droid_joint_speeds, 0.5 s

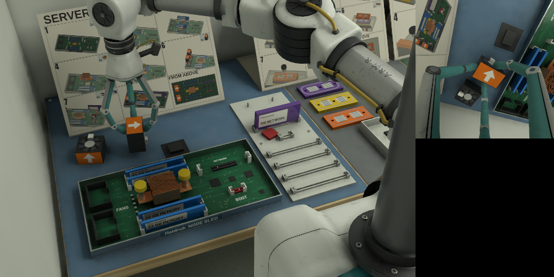R joints 105 -6 -103 43 -74 88 58, 644 156 916, 0 0 -100, -98 18 0, 38, tips 0 -24 198, 23 13 199, -22 12 199. Torso joints 274. Camera -167 242 1575, 71 -23 -66, -33 -94 -2

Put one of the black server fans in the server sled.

[0.09, -0.17, 0.10, 0.25, 0.04, 0.02, 0.17, 0.87, 0.000, 0.000, 0.000, -0.001, 0.004, 0.001, 0.001, 0.002, 0.000, 0.000]
